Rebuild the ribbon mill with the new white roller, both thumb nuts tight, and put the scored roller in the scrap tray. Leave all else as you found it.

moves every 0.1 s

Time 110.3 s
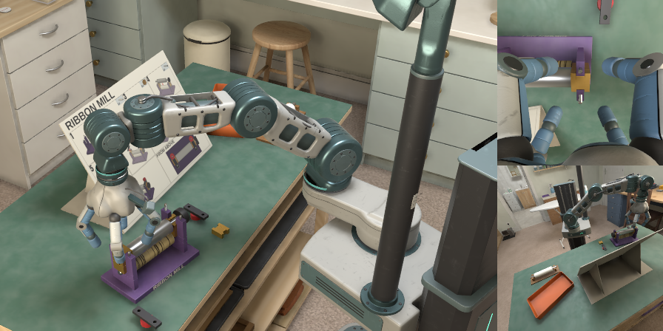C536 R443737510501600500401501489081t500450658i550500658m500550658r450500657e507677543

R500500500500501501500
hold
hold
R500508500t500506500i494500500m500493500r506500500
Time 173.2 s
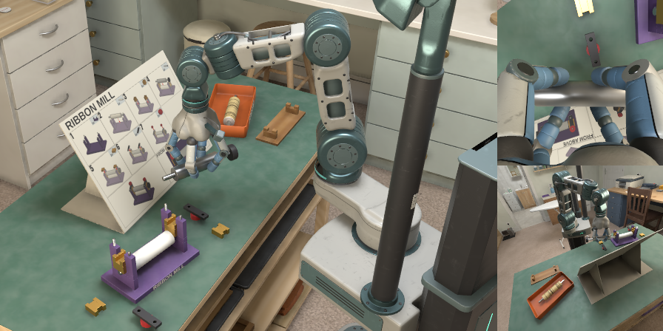C536 R477737576501600500401501515046t500468656i532500656m500533657r467500657e547653575

R479488453500493500500
R479490452500493500500
R478490452500493500500
R479490452500493500500
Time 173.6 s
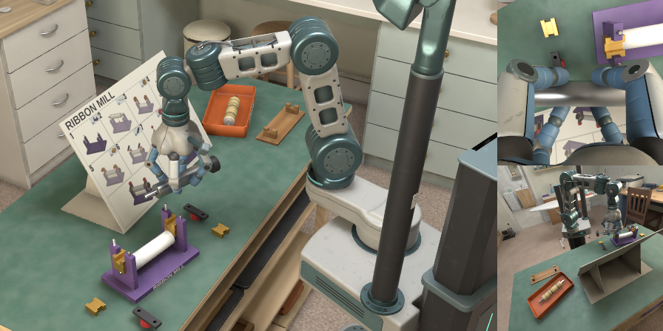C536 R468733555501600501400501505046t500468656i532500656m500533657r467500657e538653567

R479490452499493501500
R479491452499493501500
R479494454500493500500
R481504457500494500500
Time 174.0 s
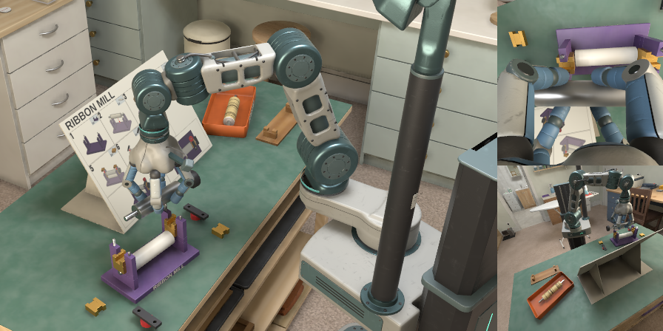C536 R459731535501600500400501494046t500468656i532500656m500533657r467500657e529656557

R484516463500495501500
R490521477500496501500
R496520490e491507498
R500512499499499500500e496505503
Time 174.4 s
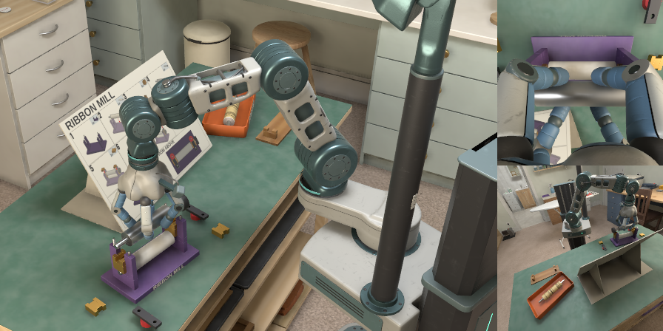C536 R456740526500600501401500490046t500468656i532500656m500533657r467500657e522659551

Rm499473488
R500498500m499473488
Rm499473488
Rm499473488
